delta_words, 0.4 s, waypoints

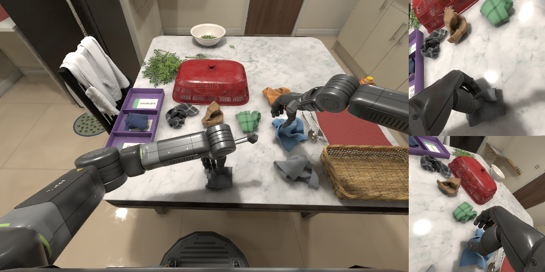R 271 483 435, 0 100 0, -34 0 94, 40, tips 15 20 124, 21 74 125, 4 74 125, -12 75 122, -28 77 109. L 52 607 299, 9 92 -37, 22 -38 -90, 10, tips 15 -34 125, 21 -60 125, 4 -60 126, -13 -60 121, -28 -61 109. Base. Head 0 52. Camera 643, 0 80 60, 100 0 0

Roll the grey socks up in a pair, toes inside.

R right 0 tipaway 0 open 1t500500500i500500500m500499500r500499500l500499500 L down 3 away 2 tipaway 13 tipleft 3 open 16t500511500i499492500m500491500r501491500l500490500 B500500500 E499499
